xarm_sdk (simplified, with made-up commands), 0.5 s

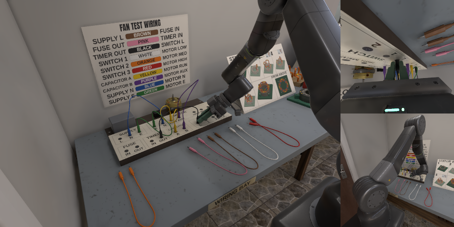R 637 -10 870, 39 66 -64, -87 50 -2, 11. Base. Camera 30 431 1335, 78 -38 -49, -48 -88 -9
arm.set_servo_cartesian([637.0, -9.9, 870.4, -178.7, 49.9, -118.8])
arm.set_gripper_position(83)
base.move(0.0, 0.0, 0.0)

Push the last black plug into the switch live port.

arm.set_servo_cartesian([637.0, -10.3, 871.6, -178.8, 49.9, -118.8])
arm.set_gripper_position(219)
base.move(-0.1, 0.1, 0.0)
